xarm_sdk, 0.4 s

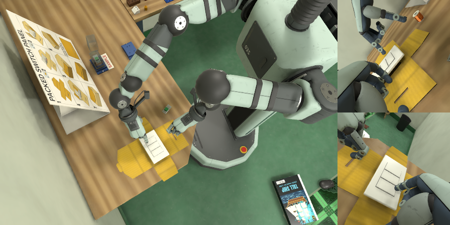R 533 54 54, -20 -17 -96, -2 99 -17, 60, tips 13 -11 103, 13 87 104, 5 37 62, -9 34 55. L 400 83 29, 14 4 -99, -96 -24 -15, 28, tips 13 -11 91, 13 -68 92, 5 -37 63, -8 -34 56. Base. Camera 568 332 947, -16 -33 -93, -95 31 5
right.set_servo_cartesian([532.9, 53.7, 54.1, -170.0, -11.5, 179.2])
right.set_gripper_position(633)
right.move_thumb(13.0, -10.6, 103.2)
right.move_index(12.9, 87.3, 104.4)
right.move_middle(5.2, 36.8, 62.1)
right.move_ring(-8.6, 34.1, 55.0)
left.set_servo_cartesian([400.2, 82.7, 29.1, -171.3, 0.4, -76.2])
left.set_gripper_position(297)
left.move_thumb(13.3, -11.4, 90.7)
left.move_index(13.5, -67.7, 91.5)
left.move_middle(5.3, -36.7, 62.6)
left.move_ring(-8.2, -33.7, 55.6)
base.move(0.0, 0.0, 0.0)

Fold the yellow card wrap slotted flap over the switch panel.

right.set_servo_cartesian([533.5, 52.3, 48.2, -169.9, -12.3, 181.7])
right.set_gripper_position(634)
right.move_thumb(13.1, -10.0, 103.6)
right.move_index(13.1, 89.9, 103.9)
right.move_middle(5.2, 36.8, 62.2)
right.move_ring(-8.6, 33.9, 54.6)
left.set_servo_cartesian([404.4, 84.7, 20.5, -171.4, 0.4, -76.3])
left.set_gripper_position(300)
left.move_thumb(13.2, -11.3, 90.6)
left.move_middle(5.3, -36.9, 62.5)
left.move_ring(-7.7, -33.7, 55.2)
base.move(0.1, 0.1, 0.0)
